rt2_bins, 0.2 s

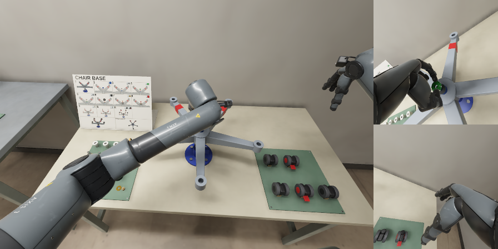R 499 -578 371, 0 -1 -100, 82 -57 0, 96, tips 17 -13 122, 29 106 123, 6 107 125, -18 107 121. L 596 -156 220, -11 -2 -99, -99 12 11, 10, tips 17 -27 108, 25 -63 109, 6 -45 64, -13 -42 57. Base. Head -10 46. Camera 130 -15 711, 69 -12 -72, -18 -98 0

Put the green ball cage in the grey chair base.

0 128 128 128 128 128 128 0 128 128 128 128 128 128 128 128 128 128 128 128 128 128 121 128 128 128 255 128 128 128 128 128 128 128 128 128 128 128 128 128 128 128 128 128
